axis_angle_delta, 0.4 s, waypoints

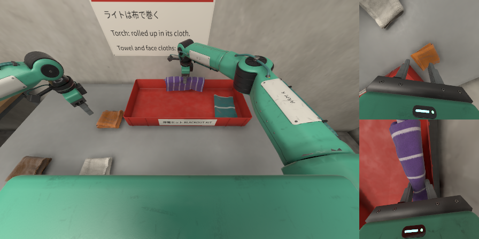R 804 -33 122, 11 0 -99, 99 0 11, 32. L 483 427 203, 1 0 -100, 70 71 1, 51. Base. Head 0 55. Camera 128 3 627, 57 0 -82, 0 -100 0

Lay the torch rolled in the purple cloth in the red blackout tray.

right position: -1.9 0.0 -5.7; rotation: -0.07 -1.00 -0.06 0.2; gripper: 2.7
left position: 0.0 0.0 0.0
base: 0.0 0.0 0.0
